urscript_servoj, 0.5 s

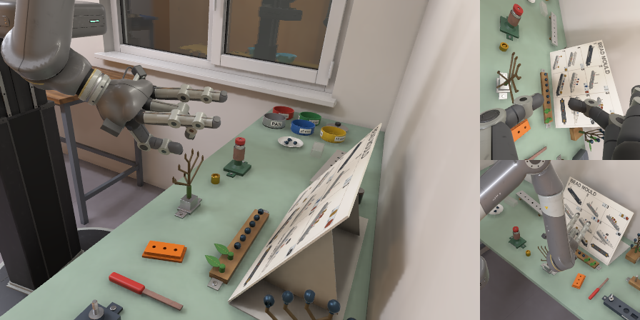R joints 23 52 -19 127 -45 -82 67, 547 -137 228, 73 42 -54, 67 -27 69, 42, tips 0 -41 167, 30 125 157, 0 24 160, -30 124 157. Torso joints 940. Camera 796 -663 494, -22 86 -46, 95 29 9
servoj([0.4068, 0.9007, -0.3234, 2.2236, -0.7877, -1.4359, 1.1727])
rq_move(185)
set_thumb([0.000, -0.041, 0.167])
set_index([0.030, 0.125, 0.157])
set_middle([0.000, 0.024, 0.160])
set_ring([-0.030, 0.124, 0.157])
set_torso([0.940])

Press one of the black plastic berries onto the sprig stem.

servoj([0.2873, 0.9374, -0.4680, 1.9345, -1.1197, -1.4444, 1.1522])
rq_move(214)
set_thumb([0.000, -0.027, 0.158])
set_index([0.030, 0.125, 0.156])
set_middle([0.000, 0.020, 0.160])
set_ring([-0.030, 0.125, 0.157])
